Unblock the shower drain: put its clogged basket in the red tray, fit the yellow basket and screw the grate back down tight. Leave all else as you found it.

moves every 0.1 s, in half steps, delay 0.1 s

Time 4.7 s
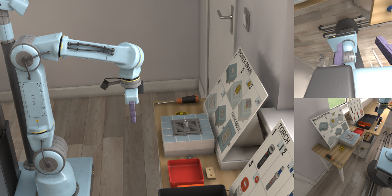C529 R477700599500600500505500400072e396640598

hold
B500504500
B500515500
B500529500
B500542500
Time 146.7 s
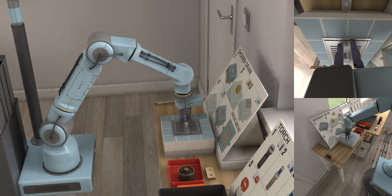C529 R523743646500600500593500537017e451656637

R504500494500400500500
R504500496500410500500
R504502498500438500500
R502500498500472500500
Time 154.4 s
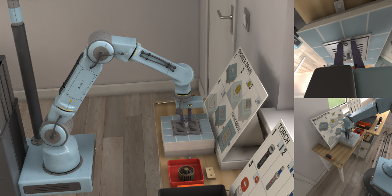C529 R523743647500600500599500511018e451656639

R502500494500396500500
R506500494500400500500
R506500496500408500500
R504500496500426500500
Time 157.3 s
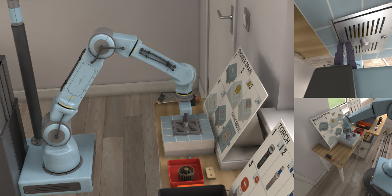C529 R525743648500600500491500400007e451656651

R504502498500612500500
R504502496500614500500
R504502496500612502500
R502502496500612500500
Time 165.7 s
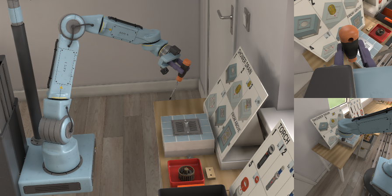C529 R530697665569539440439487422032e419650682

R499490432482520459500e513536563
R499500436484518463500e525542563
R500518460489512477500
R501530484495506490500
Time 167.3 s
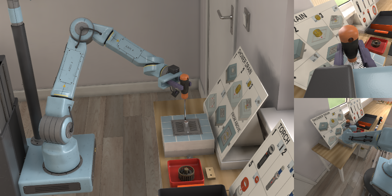C529 R530704647565506424424499435032e425663701

R502512496502518502500
R502512496502522502500
R500512496502524500500
R500510496502524500500
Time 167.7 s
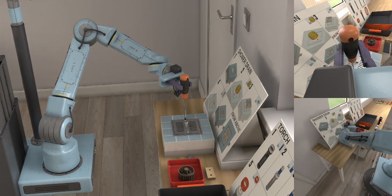C529 R530704646554506416416499446032e429666703

R500510498502524500500
R500510496502528500500
R500510494502532500500
R500510494502534500500
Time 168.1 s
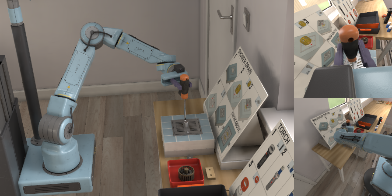C529 R530704646537506407407498463032e435671705

R498510494502536498500
R498510494500536498500
R498512494500534498500
R496512494502534498500
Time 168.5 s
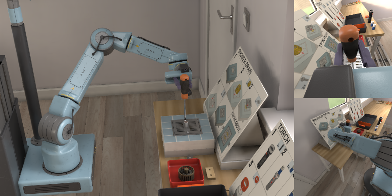C529 R530704644512506401401498488032e444679707

R496512496502536498500
R496512496502536498500
R496512496502536498500
R496514494500536498500
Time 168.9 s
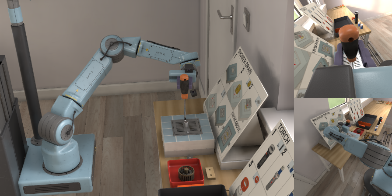C529 R529704643488507401401498512032e454687707

R496514496500536498500
R496514496500538498500
R496514496502538498500
R496514496502536498500
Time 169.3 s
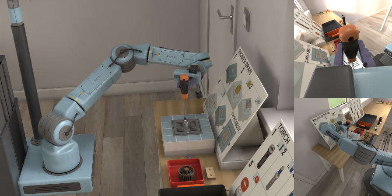C529 R528703642463506407407498537032e465697704

R494514496500536498500
R494514498500538498500
R496516498500536496500
R498516498500524496500
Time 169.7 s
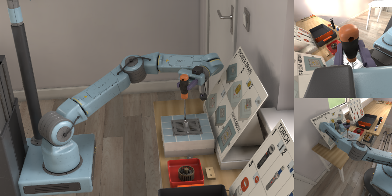C529 R527703642442506419419498558033e475707698

hold
hold
R500516500502504498500
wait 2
R500512500502496498500
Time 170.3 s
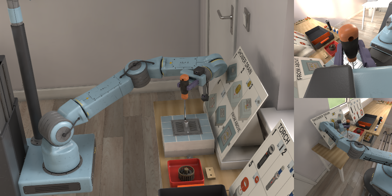C529 R527703642437506422422498563033e479712695

R502506500502486498500
R504490500500482498500
R506470500500478498500
R506456494500468500500e451426514
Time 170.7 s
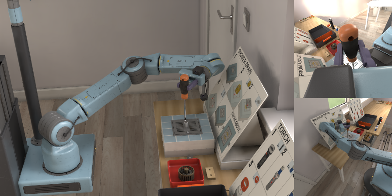C529 R527703642444506418417499556033e476707697

R507458488500454502500
R509474482498448502500
R511492481498446502500
R511500481498446502500
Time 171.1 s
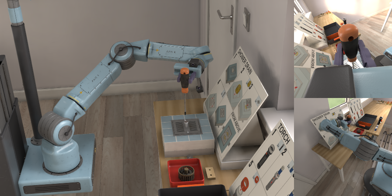C529 R529695639471505404404499529033e463690701

R507500480498446502500
R507500480498446502500
R507500480498446502500
R503500480498448502500e436432465
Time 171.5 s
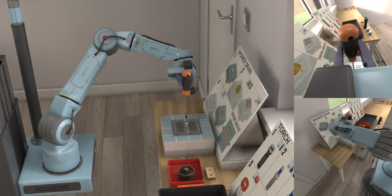C529 R531695634512503401401498488033e447674700

R501500480498448502500e438434453
R501502482498450502500
R501508486498454504500
R500516492498462502500
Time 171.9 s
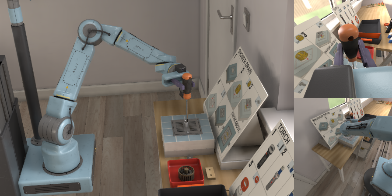C529 R531695630548502412413496452033e434661692

R500520496500472502500
R500514500500484502500
R498504498
hold
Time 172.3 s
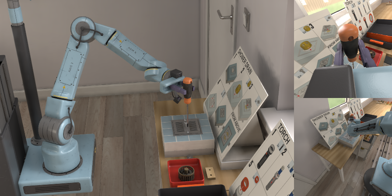C529 R531699629566503425425495434033e430657687

hold
hold
R498506494502500498500
R497514488506500496500
R499518488506500498500
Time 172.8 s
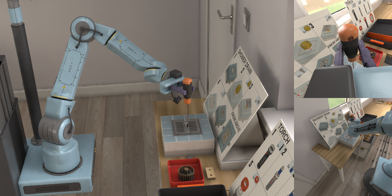C529 R531699628566503425425495434033e430656687

R498518492506500498500
R500514496
R500512500
R500512502
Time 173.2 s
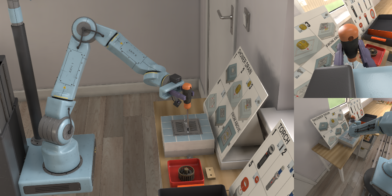C529 R531703626566505425425500434033e431657686

R500510500500502500500
R500508498500510500500
R500508498500518502500
R500508496500524502500
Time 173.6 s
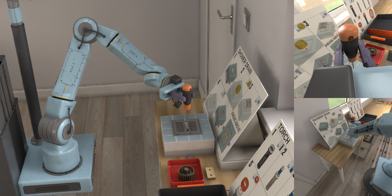C529 R531704626564505423423499436033e433658688

R500508496502524500500
R500508496502524500500
R500508496502524500500
R500506496502528500500
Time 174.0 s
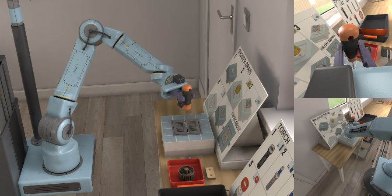C529 R531704625549505413413499451032e437663692

R500508494502532500500
R500508494500534500500
R498508494500534498500
R498508494502534498500
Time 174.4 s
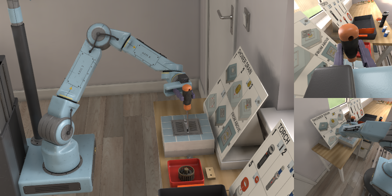C529 R531704624529505404404498471033e445669695

R498508494502536498500
R498508494502536498500
R496508496500536498500
R496508496500534498500
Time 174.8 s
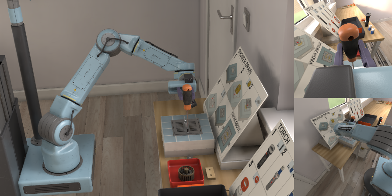C529 R530704623504505400400498496033e454676696

R496508494500536498500
R496510494502536498500
R496510496500536498500
R496510496500536498500
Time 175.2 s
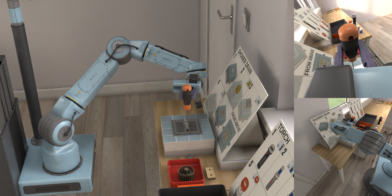C529 R530704622479505402402498521033e463685695

R496510496500536498500
R494510496500536496500
R494510496500538498500
R494510496500538498500
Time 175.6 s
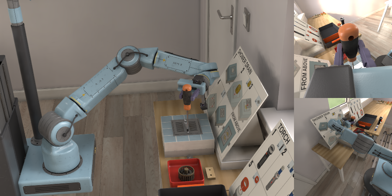C529 R529704621456505410410498544033e473695691

R496510498500534498500
R498512498500522498500
hold
R498510500500506496500
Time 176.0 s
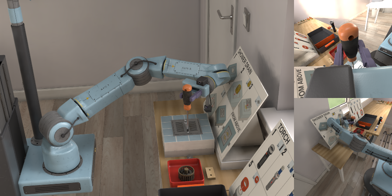C529 R528704621438505421421498562033e481704685

hold
hold
R500508500500496498500
R502502502500488498500
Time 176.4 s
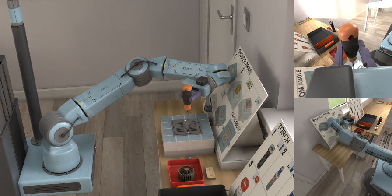C529 R528704621438505422422499562033e482704685

R502482502500490498500
R502458504502494500500
R497446516510490504500
R494454532518480509500
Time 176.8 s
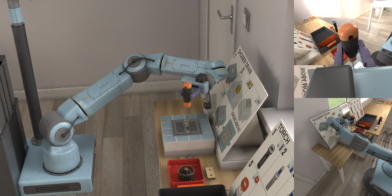C529 R528700621443506418418499557033e479700686

R492478548525472513500
R491502560531466518500
R495514568533464520500
R495518568533466518500
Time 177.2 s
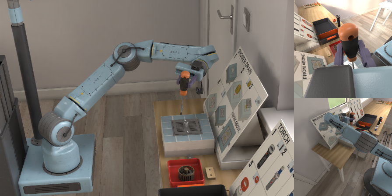C529 R527694631459517410409481538033e467688693

R496522572533466518500
R496524578533464518500
R498528580533464518500
R498530584533464518500
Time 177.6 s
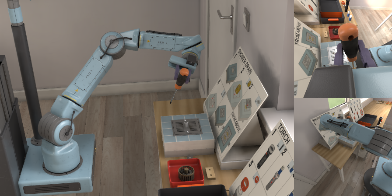C529 R526699647480536409407463506033e454678697

R498532586531466518500
R498534586533466518500
R502540578533464518500
R504544572533464518500
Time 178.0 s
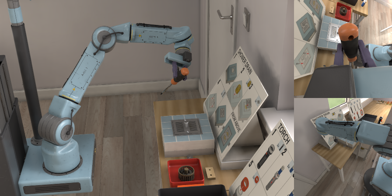C529 R526707666498556417416454471033e446671697

R507550566533464520500
R507552560533464518500
R507554558533464518500
R507556558533464520500
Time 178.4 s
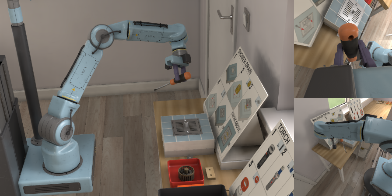C529 R527717681509575435435455439033e444668694

R507556556533466520500
R503554558535466518500
R499552562535464518500
R495552566533464518500
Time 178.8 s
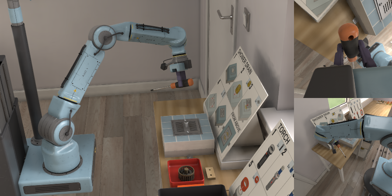C529 R528730694512590459461466414033e447666689

R491550568533466518500
R491550568533466518500
R495554566531468518500
R501560560527472515500
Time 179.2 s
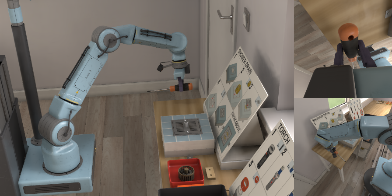C529 R526741709506599486489487402033e451668686

R510558539518482509500
R519550515508492504500
R514528503
R506510498
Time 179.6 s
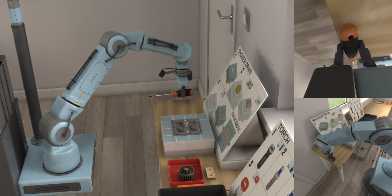C529 R528753719500600500504500400033e459674686

hold
hold
R510516501
R520530501
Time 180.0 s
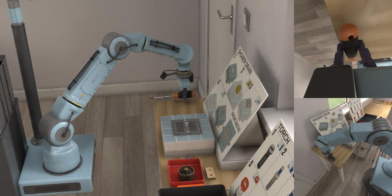C529 R529754718500600500504500400033e460675686

R520534501
R512524501
R504514500
hold
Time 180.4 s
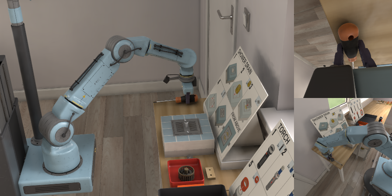C529 R533760719500600500504500400033e464679687

hold
R500502500500500500513
hold
hold
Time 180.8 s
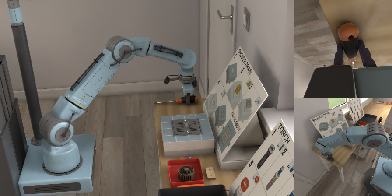C529 R533761719500600500504500400034e464680687

hold
R500496502
R500492506
R496482506
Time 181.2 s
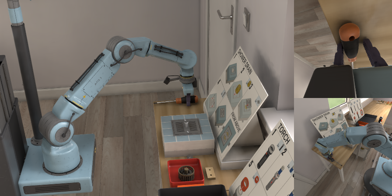C529 R533761719500600500504500400046e464680687

R488464503
R478442499
R464422498
R452412498
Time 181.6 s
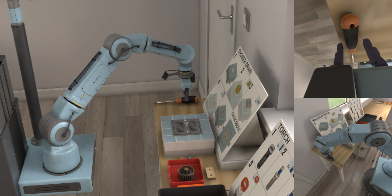C529 R530753720500600500504500400046e460676686

R444416497
R446430497
R456448498
R472468499
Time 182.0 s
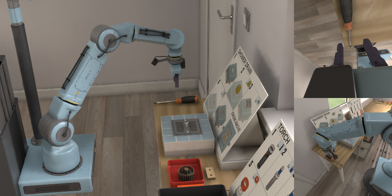C529 R519735719500600500504500400046e449664682

R488486497
hold
hold
hold
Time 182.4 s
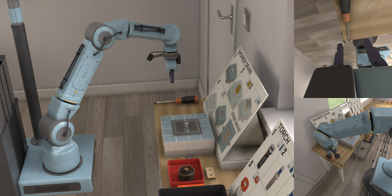C529 R515731719500600500504500400046e445661681

hold
hold
hold
hold
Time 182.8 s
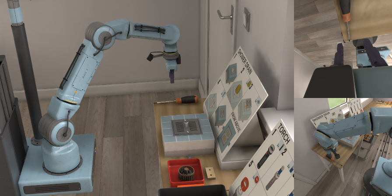C529 R515731719500600500504500400046e445661681

hold
hold
hold
hold
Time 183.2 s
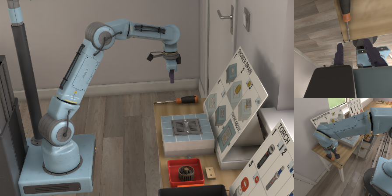C529 R515731719500600500504500400046e445661681

done
